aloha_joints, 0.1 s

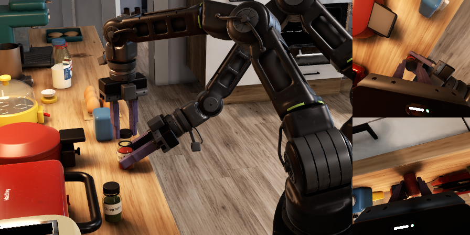R joints -5 43 12 115 -21 -24 -20, 601 96 913, 61 61 -50, -71 71 0, 40. L joints -49 60 -65 70 33 77 143, 599 91 986, 0 0 -100, -50 -86 0, 34. Torso joints 549. Camera -235 1171 1595, 49 -78 -39, -85 -53 0
[-0.863, 1.044, -1.141, 1.225, 0.569, 1.346, 2.498, 0.31, -0.087, 0.758, 0.215, 2.011, -0.363, -0.413, -0.344, 0.37, 0.549]

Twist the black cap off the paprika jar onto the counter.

[-0.872, 1.033, -1.146, 1.245, 0.565, 1.339, 2.490, 0.01, -0.084, 0.757, 0.217, 2.011, -0.365, -0.411, -0.342, 0.60, 0.550]
